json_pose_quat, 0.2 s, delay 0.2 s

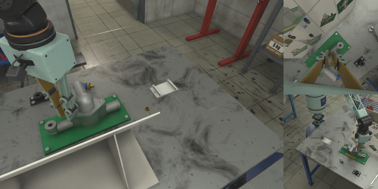R 954 -530 96, 0 0 -100, 62 -78 0, 20. Camera 923 -121 538, -33 -60 -73, -88 47 2
{"arm": {"position": [0.954, -0.530, 0.096], "rotation": [0.000, -0.944, -0.330, 0.001], "gripper": 0.020}}

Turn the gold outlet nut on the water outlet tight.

{"arm": {"position": [0.950, -0.527, 0.097], "rotation": [0.000, -0.865, -0.502, 0.001], "gripper": 0.000}}
